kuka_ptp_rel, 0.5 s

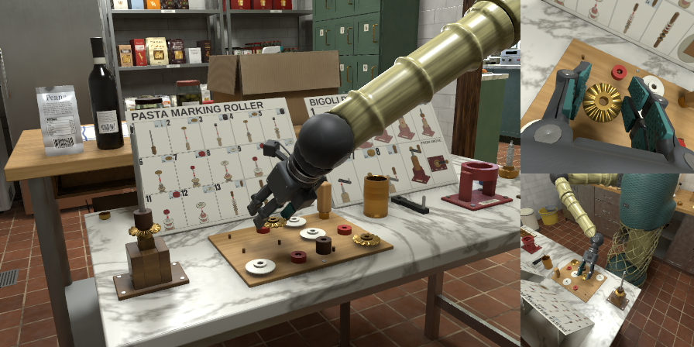R joints 99 8 59 106 37 55 100, 735 220 75, 64 30 -71, 43 -90 1, 52. Torso joints 643. Camera -57 331 373, 96 -11 -27, -13 -99 -4

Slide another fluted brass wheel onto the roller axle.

PTP_REL {A1 6.67, A2 -4.83, A3 5.21, A4 -0.30, A5 10.66, A6 2.97, A7 -2.34}
GRIP(44.6)
